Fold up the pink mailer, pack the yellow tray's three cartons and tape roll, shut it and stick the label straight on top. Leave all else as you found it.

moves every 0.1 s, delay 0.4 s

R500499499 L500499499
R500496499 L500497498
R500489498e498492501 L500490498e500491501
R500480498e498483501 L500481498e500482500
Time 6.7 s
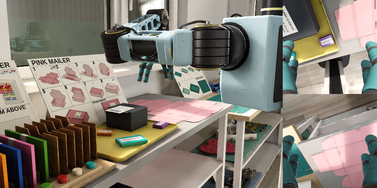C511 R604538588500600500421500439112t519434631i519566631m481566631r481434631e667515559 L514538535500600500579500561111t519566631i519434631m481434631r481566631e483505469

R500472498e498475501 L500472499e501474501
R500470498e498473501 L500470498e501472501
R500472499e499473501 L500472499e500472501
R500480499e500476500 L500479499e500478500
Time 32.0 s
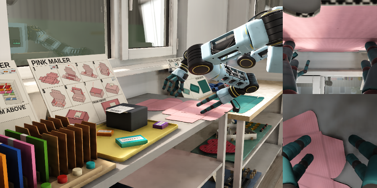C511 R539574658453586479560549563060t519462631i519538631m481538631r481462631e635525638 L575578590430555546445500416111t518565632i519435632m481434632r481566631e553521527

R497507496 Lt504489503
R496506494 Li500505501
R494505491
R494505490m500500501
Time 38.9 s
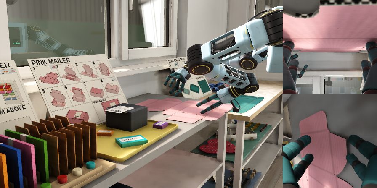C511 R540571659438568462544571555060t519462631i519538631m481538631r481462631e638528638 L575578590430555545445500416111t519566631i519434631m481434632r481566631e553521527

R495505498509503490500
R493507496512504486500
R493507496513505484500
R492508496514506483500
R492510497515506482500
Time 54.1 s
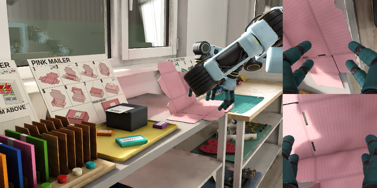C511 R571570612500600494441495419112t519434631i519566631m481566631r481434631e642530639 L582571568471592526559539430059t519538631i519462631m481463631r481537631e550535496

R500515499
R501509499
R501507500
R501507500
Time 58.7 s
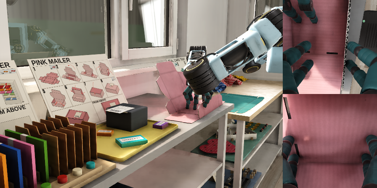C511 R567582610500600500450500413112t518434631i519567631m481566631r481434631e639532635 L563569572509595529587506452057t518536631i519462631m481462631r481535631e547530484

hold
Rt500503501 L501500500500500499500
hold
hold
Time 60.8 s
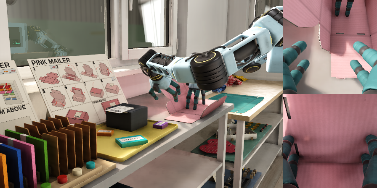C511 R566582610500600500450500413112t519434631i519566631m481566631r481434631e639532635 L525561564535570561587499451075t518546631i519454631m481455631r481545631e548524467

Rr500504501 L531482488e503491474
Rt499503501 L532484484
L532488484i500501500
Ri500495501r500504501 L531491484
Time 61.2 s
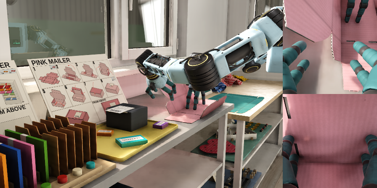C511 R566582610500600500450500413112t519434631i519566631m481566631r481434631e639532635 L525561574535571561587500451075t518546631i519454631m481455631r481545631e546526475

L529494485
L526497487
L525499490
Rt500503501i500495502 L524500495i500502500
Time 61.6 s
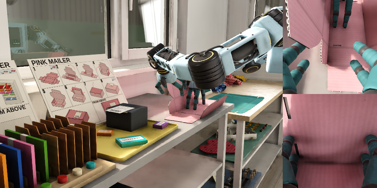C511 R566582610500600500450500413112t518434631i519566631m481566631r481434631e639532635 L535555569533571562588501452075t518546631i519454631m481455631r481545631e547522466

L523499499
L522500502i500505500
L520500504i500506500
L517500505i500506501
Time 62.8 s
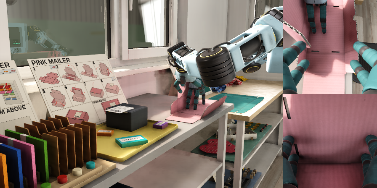C511 R567582610500600500451500413112t518434631i519566631m481566631r481434631e639532635 L552554564534571561587500451075t518546631i519454631m481455631r481545631e551520457

L476516486498500502500
L484523481495500503500i500497500
L491530486491500505500
L494536495487499507500
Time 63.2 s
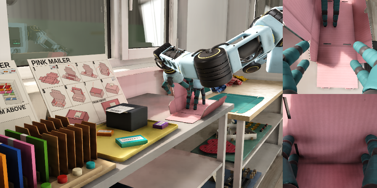C511 R567582610500600500451500413112t519434631i519566632m481566631r481434631e639532635 L539555564535571561587500451070t518546631i519459631m481455631r481545631e549521460

Rt499503501i500495501m500498501r500504501 L497539503485499509500
L497538506484499509500
L499527505489500507500
L499514503494500504500
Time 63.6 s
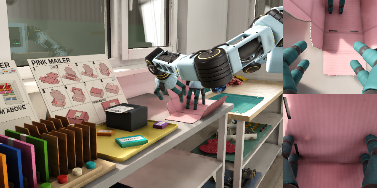C511 R567582610500600500451500413112t519434631i519566632m481566631r481434631e639532635 L532562558533574558587500451074t518546631i519455631m481455631r481545631e550521459

Rt500502501 L500504501
hold
hold
hold
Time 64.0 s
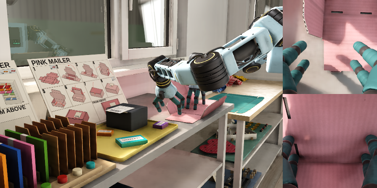C511 R567582610500600500451500413112t518434631i519566631m481566631r481434631e639532635 L530575559526586545587499451075t518546631i519455631m481455631r481545631e549524465

Rt500503501 L505501512
L510501522
L516501524e496505517
L519501517
L522501505
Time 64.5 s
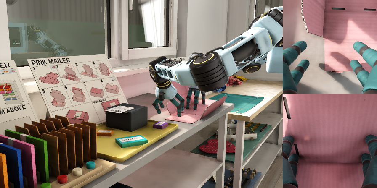C511 R567582610500600500451500413112t518434631i519566631m481566631r481434631e639532635 L530576559524587544587500451075t518546631i519455631m481455631r481545631e548524466

L525502496
L526501494
Rr500503502 L527501496
L526500504i500502500
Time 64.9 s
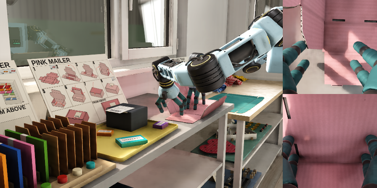C511 R567582610500600500451500413112t518434631i519566631m481566631r481434631e639532635 L534576566524587543587500452075t518546631i519454631m481455631r481545631e548526470

L525500510i500503500
L522500518
Ri500496503 L520501523i500503500
Rr500504501 L517501526
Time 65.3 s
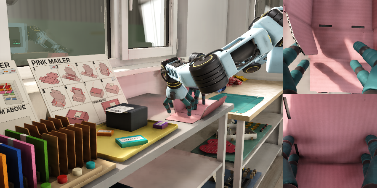C511 R567582610500600500451500413112t518434631i519566631m481566631r481434631e639532635 L543577564524587544588500452077t518546631i519453631m481455631r481545631e549526467

L516501527
L515501526
Ri500495501 L514501524
L510500517i500500501
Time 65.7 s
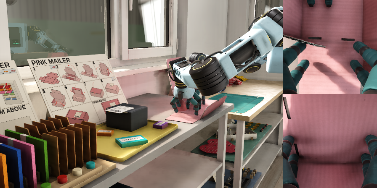C511 R567582610500600500451500413112t518434631i519566631m481566631r481434631e639532635 L550577569524587544588500452075t518546631i519454631m481455631r481545631e549529470

L504500507
L494499488
Rt501502501 L484499471i500499500
L478498460
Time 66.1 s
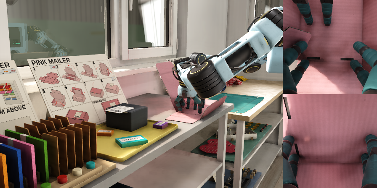C511 R567582610500600500451500413112t518434631i519566632m481566631r481434631e639532635 L556577578524587543587500452073t518546631i519456631m481455631r481545631e549532478

L477498457i500498500
L482498457
L488498457
Rt500502501 L497498459e506476464
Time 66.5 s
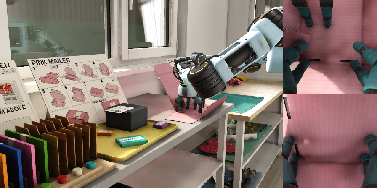C511 R567582610500600500451500413112t519434631i519566631m481566631r481434631e639532635 L555577576524587544588500452073t518546631i519456632m481455631r481545631e549531476

Rm500498500 L505499462
L515499467
L522500473i500500499
Rt499503501i500495501 L519500483
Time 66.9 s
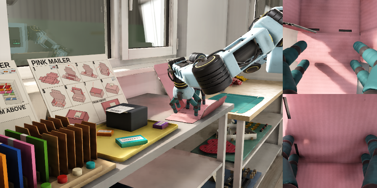C511 R567582610500600500451500413112t519434631i519566631m481566631r481434631e639532635 L548576561524587544588500452074t518546631i519455632m481455631r481545631e551525462

Rm500498501
hold
hold
hold
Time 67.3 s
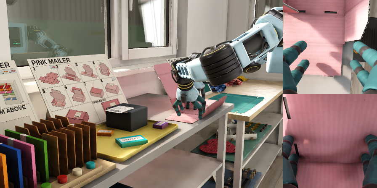C511 R567582610500600500451500413112t519434631i519566631m481566631r481434631e639532635 L551576549524587544588501452074t518546631i519455632m481455631r481545631e554517451

hold
Ri500495502 L506500511
Rt500503501 L510501521
L508501527
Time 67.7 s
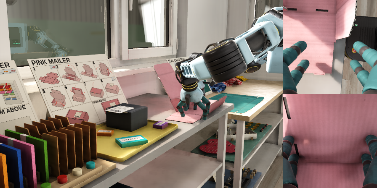C511 R567582610500600500451500413112t518434631i519566630m481566631r481434631e639532635 L554576547524587544587500452074t518546631i519455631m481455631r481545631e554515449

Ri500496503m500498502 L500502525
L490501521
L483501518
Rt501502501i500495502 L482501519
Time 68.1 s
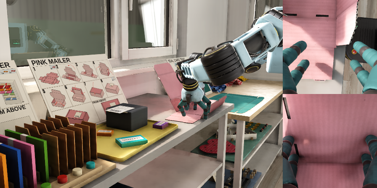C511 R567582610500600501451500413112t518434631i519566630m481566631r481434631e639532635 L556576551524587544587500451074t518546631i519455631m481455631r481545631e554518451

L485501521
L492500524t500498501
Rm500498500 L499500526
L506500527
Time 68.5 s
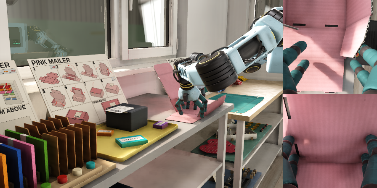C511 R567582610500600500451500413112t518434631i519566632m481566632r481434631e639532635 L553577558525587543587500451076t518547631i519455631m481455631r481545631e552523458

Ri500495501 L510500527t501498500
L513501526
L514501526
Rt500503502 L514501526
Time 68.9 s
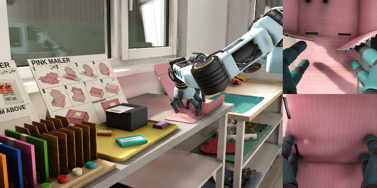C511 R567582610500600500451500413112t519434631i519566632m481566632r481434631e639532635 L550577566525587543587500451075t518546631i519455631m481455631r481545631e550527466

L514501524i500499501
L510501517
Rt499503501i500496502 L504500506
L493499487t500501500
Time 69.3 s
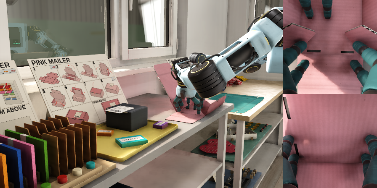C511 R567582610500600500451500413112t519434631i519566631m481566631r481434631e639532635 L554577575524587543587500451073t519544631i519455631m481455631r481545631e549531474

L483499469
L476498457
L476499456t499501500
Rt500503500 L482499469i500500499
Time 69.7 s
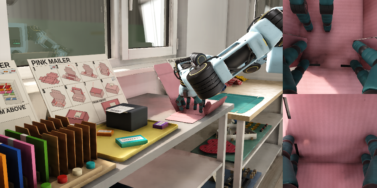C511 R567582610500600500451500413112t519434632i519566631m481566631r481434631e639532635 L557577580524587543587500451073t519544631i519455632m481455631r481545631e549533480

L491500484
hold
Rt500502501
Ri500495502
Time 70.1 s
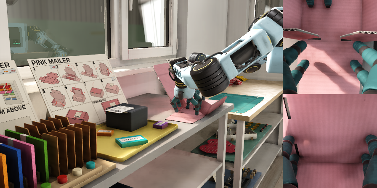C511 R567582610500600500451500413112t518434632i519566631m481566631r481434631e639532635 L549577566524587544588500452074t519545631i519454632m481455631r481545631e550529469

Rm500497501
Lt500503500i500497500m500497500r500503500
Lt500516499i500484499m500484499r500516499
Lt500533492i500467492m500467492r500533492
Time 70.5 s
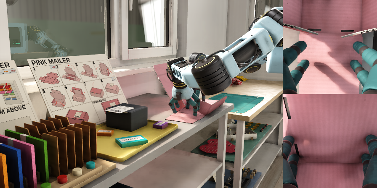C511 R567582610500600500451500413112t518434631i519566631m481566631r481434631e639532635 L548577564524587544587500452074t518545631i519455631m481455631r481545631e550527465

Rr500503501 Lt500540485i500460486m500459485r500541485
Lt500532483i500465483m500465483r500535483
Ri500495501
hold
Rt501502501 Lr500503497
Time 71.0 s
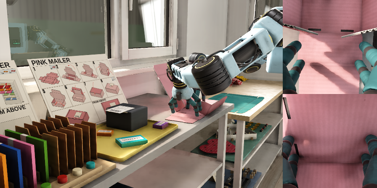C511 R567582610500600500451500413112t518434631i519566631m481566631r481434631e639532635 L548577564524587544587500452105t518562630i519440630m481440630r481560630e550527465

Rr500503502
Ri500495502m500498502 L497503503502505499500
Rt500503501 L490508507505513496500
L486512512508519494500
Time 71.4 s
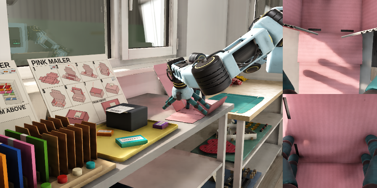C511 R567582610500600500451500413112t518434631i519566631m481566631r481434631e639532635 L548577564524587544587500452111t518592614i519406614m481406614r481594614e550527465

L486513515509520493500
L493510518507516495500e496507527
Rm500497500 L502506520
L511503517
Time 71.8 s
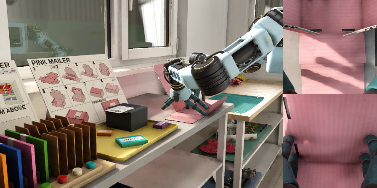C511 R567582610500600500451500413112t519434631i519566631m481566632r481434631e639532635 L546578565530585544583499444111t518592614i519405613m481405613r481595613e550528466

Ri500496502r500504501 L517501508
L522500498
L524500491501500500500
Rr500504501 L524500492501497500500i500502501
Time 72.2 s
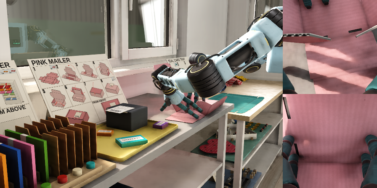C511 R567582610499600500451500413112t519434631i519566631m481566631r481434631e639532635 L544581571543579544572499430111t518592614i519405613m481405613r481595613e549531476

L522500498501492499500
Rt499502501 L518500506501486498500i500504503
L514500512502482497500
L508500515505484496500
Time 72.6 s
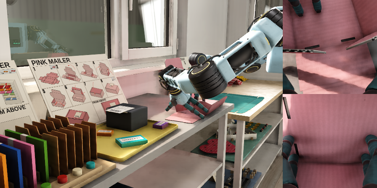C511 R567582610500600500451500413112t519434631i519566631m481566631r481434631e639532635 L551581570542579545572500431111t518592614i519403611m481405613r481595613e550531474

Ri500496502 L501500516507490495500i500499499
Rm500498501 L497500514508497496500t501502498i500498498
Rt500503502 L496500511505499497500
Rt501504502m500499501 Li500497497
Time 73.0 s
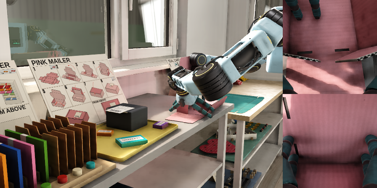C511 R567582610500600500451500413112t518434631i519566631m481566631r481434631e639532635 L556581572535577553584500445111t518593614i519408614m481405613r481595613e552532469

Ri500498501 L500501506
Rm500500501 Li500496497
Rt501505502r500505502 Lt502501499i500496496
Ri500499500
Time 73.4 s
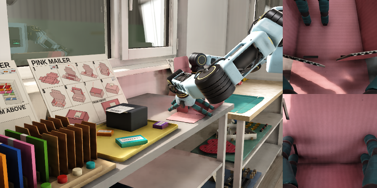C511 R567582610500600500451500413112t518433631i519564632m481565631r481433631e639532635 L555581575537571561586499449111t518594613i519408615m481405613r481595613e554534468

L501500504t501500500i500501501m500511507r500489507
Rt500505501i500499500m500500499 L501499503m500514509r500486509
Ri500499500 L500497502
L500496501i500502502m500511506r500489506
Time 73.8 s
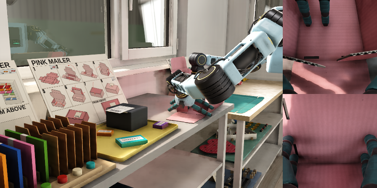C511 R567582610500600500451500413112t519433631i519565632m481565632r481434631e639532635 L555581575537570561586499449111t518595612i519403611m481405613r481595613e554534469

Ri500499500 L499495500m500510506r500490506
L499494499m500513508r500487508
Ri500499501 L499494499m500511507r500489507
Rm500500501 L499495499m500511505r500489505
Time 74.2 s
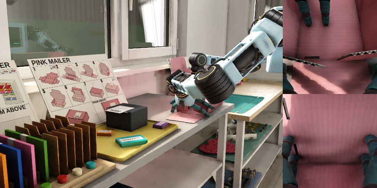C511 R567582610500600500452500413112t518434631i519565631m481566631r481434631e639532635 L555580575537570561586499449111t518595612i519404611m481418621r481582621e554534469

Ri500499501 L499496500m500511503r500488503
L499497500m500511501r500489501
Rt501504502r500504502 Lt500498502i500504503m500506502r500494502
Rm500499500 Lt500496504i500507506m500506503r500494503
